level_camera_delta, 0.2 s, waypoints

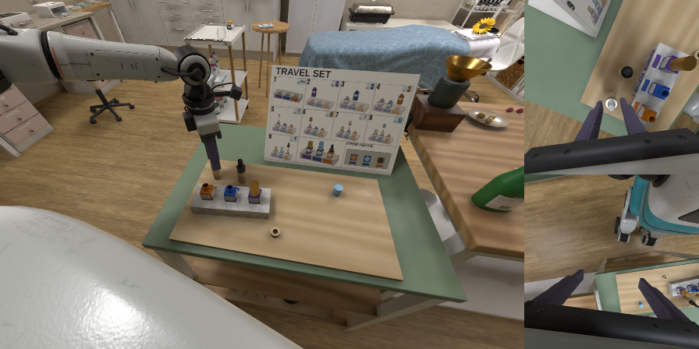R 303 158 23, 0 100 0, -89 0 45, 128. L -141 417 431, -1 100 -1, 40 0 -91, 40. Base. Head 27 48. Camera 506, 0 74 67, 100 0 0

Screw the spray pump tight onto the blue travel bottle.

R500500500 L500512500501500499460 B500500500 E500500
